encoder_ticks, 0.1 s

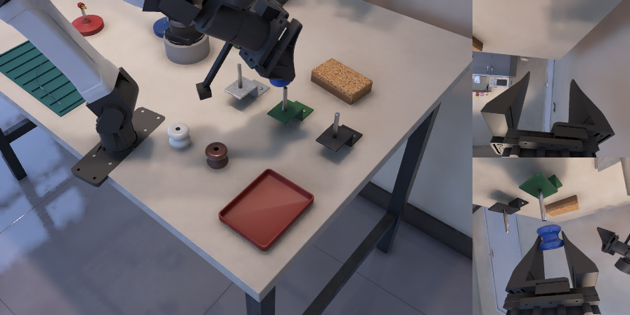R joints 31 -28 139 17 70 -16, 299 -101 122, 45 67 -59, -84 55 -1, 38. L joints -3 -56 151 30 84 -11, 285 304 112, 81 -6 -58, 14 99 10, 75. Camera 614 -704 636, -40 55 -73, 84 53 -5
2400,1735,3633,2241,2841,1864,38,2013,1416,3768,2393,3008,1921,75

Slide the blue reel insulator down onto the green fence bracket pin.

2400,1746,3633,2237,2843,1864,28,2013,1416,3768,2393,3008,1921,75
